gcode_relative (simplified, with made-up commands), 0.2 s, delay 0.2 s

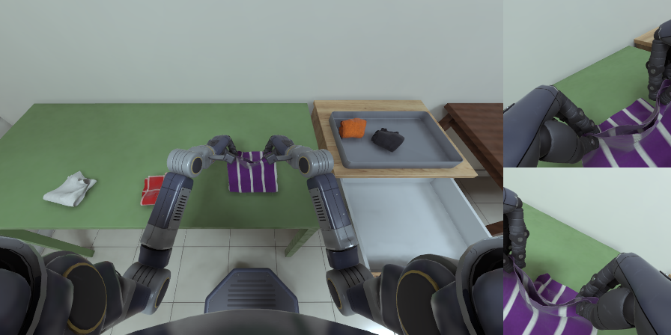R 531 -57 931, 18 35 -92, 96 14 25, 0, tips 15 42 125, 21 54 126, 5 53 126, -13 47 121, -28 49 109. L 532 64 931, 18 -35 -92, -96 13 -24, 0, tips 15 -40 125, 22 -51 126, 5 -51 126, -13 -47 121, -28 -48 109. Base. Head 0 56. Camera 106 0 1490, 56 0 -83, 0 -100 0

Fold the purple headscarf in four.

G4 P0
